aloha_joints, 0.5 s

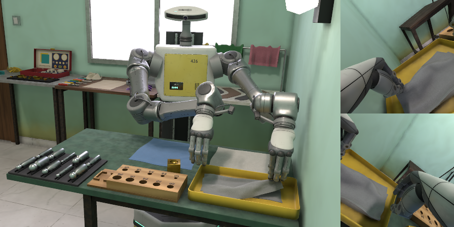R joints 66 9 -48 72 10 -93 72, 791 20 863, 16 -5 -99, 94 -29 17, 26, tips 15 30 134, 25 71 135, 7 72 135, -11 73 131. L joints 61 25 -20 60 39 -71 4, 877 226 850, 6 -2 -100, -95 31 -6, 0, tips 17 -41 135, 24 -49 134, 7 -54 137, -11 -52 132. Torso joints 589. Base. Camera 1780 -116 1303, -96 3 -28, 2 100 2
[1.071, 0.428, -0.350, 1.043, 0.674, -1.233, 0.075, 0.00, 0.017, -0.041, 0.135, 0.024, -0.049, 0.134, 0.007, -0.054, 0.137, -0.011, -0.052, 0.132, 1.148, 0.153, -0.842, 1.260, 0.181, -1.621, 1.262, 0.25, 0.015, 0.030, 0.134, 0.025, 0.071, 0.135, 0.007, 0.072, 0.135, -0.011, 0.073, 0.131, 0.589, 0.000, 0.000, 0.000]

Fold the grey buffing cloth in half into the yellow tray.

[1.071, 0.428, -0.350, 1.043, 0.674, -1.233, 0.075, 0.00, 0.019, -0.056, 0.131, 0.023, -0.045, 0.132, 0.006, -0.047, 0.134, -0.011, -0.052, 0.132, 1.200, 0.143, -0.835, 1.111, 0.287, -1.434, 1.119, 0.27, 0.015, 0.029, 0.134, 0.025, 0.072, 0.135, 0.007, 0.073, 0.135, -0.011, 0.074, 0.131, 0.589, 0.000, 0.000, 0.000]
